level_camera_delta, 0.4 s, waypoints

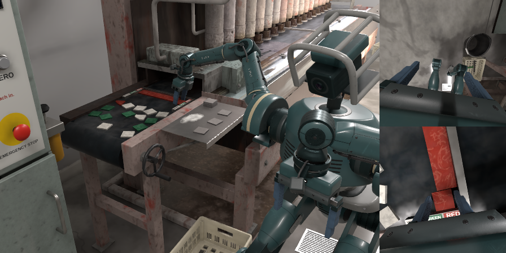R -63 616 1540, -22 96 15, 56 0 83, 54. L 230 503 574, 0 100 0, -68 0 73, 110. Base. Camera 1433, -1 44 90, 100 2 0

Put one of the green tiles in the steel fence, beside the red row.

R497492495524501484500 L500500499 B500500500
